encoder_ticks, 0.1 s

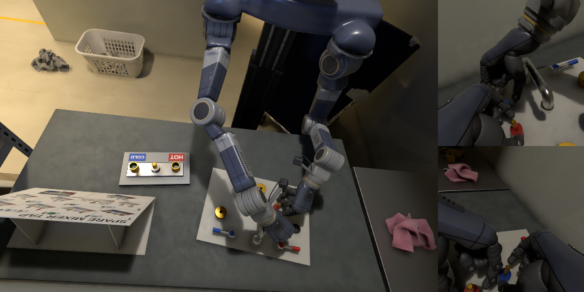R joints -13 68 -57 28 89 -59 -26, 566 172 60, -34 21 -92, 54 84 0, 16, tips 15 25 124, 16 69 125, 6 43 74, -10 40 66, -21 39 59. L joints 44 15 -44 105 24 -74 20, 506 162 59, 5 -41 -91, -99 -13 0, 16, tips 15 -25 124, 15 -69 125, 6 -43 74, -10 -40 66, -21 -39 60. Torso joints 628. Base. Camera 803 -88 828, -52 -2 -85, -24 96 12
1901,2818,1396,2362,3058,1379,1753,16,15,25,124,16,69,125,6,43,74,-10,40,66,-21,39,59,2550,2222,1552,3243,2324,1204,2278,16,15,-25,124,15,-69,125,6,-43,74,-10,-40,66,-21,-39,60,628,0,0,2048

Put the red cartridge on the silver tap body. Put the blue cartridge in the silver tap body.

1899,2813,1397,2362,3057,1382,1752,16,15,24,124,15,68,125,6,44,73,-10,40,66,-21,39,59,2549,2217,1551,3239,2320,1212,2276,16,15,-25,124,15,-69,125,6,-43,74,-10,-40,66,-21,-39,60,628,0,0,2048
